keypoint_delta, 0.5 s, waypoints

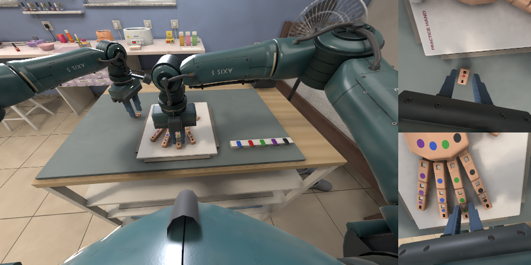R -66 329 295, -1 100 0, 99 1 12, 16. L -253 332 449, 0 100 1, -24 1 -97, 33. Base. Head -4 45. Camera 377, 0 71 70, 100 0 0

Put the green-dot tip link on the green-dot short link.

R500510499516500502484500498 L499511501502500500500501500 B500500500 E500500
